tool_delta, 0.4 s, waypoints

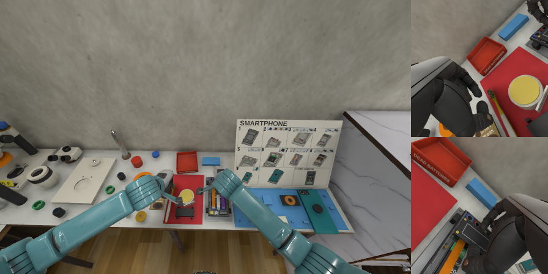R 52 616 338, 0 100 -1, 2 1 100, 18, tips 17 24 107, 18 68 108, 6 45 62. L -138 566 288, 0 100 0, -3 0 -100, 2, tips 18 -34 106, 18 -59 108, 6 -43 74. Base. Camera 646, 0 70 72, 100 0 0

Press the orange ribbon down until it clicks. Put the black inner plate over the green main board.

R499501505500500501485t500505498i501494498m500500500 L500500500500500500501t500500500i500500500m500500501 B500500500
